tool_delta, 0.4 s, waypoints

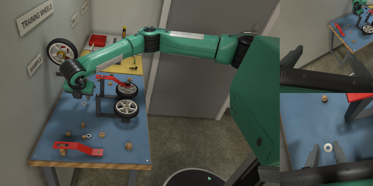R -186 546 643, 1 90 44, 100 1 -4, 33. L 172 205 81, -72 59 37, 56 18 81, 110. Base. Camera 1413, 8 61 79, 99 -13 0

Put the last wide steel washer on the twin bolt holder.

R491502524500500500500 L500500500500500500500 B500500500
